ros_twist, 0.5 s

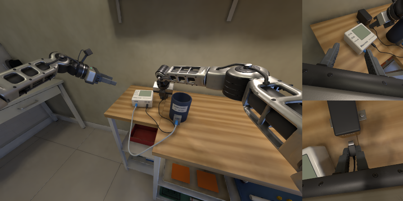R 645 -204 36, 37 -18 -91, -45 -90 -1, 16. L 653 87 175, 31 -77 -56, -93 -37 0, 60. Base. Head -12 35. Camera 126 -18 398, 80 -16 -58, -20 -98 0

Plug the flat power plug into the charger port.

right_twist: {linear: {x: 0.006, y: -0.002, z: 0.000}, angular: {x: -0.02, y: 0.00, z: -0.01}}
right_gripper: {position: 0.000}
left_twist: {linear: {x: 0.000, y: 0.000, z: 0.000}, angular: {x: 0.00, y: 0.00, z: 0.00}}
left_gripper: {position: 0.060}
cmd_vel: {linear: {x: 0.000, y: 0.000}, angular: {z: 0.000}}
head: {pan: 0.00, tilt: 0.00}
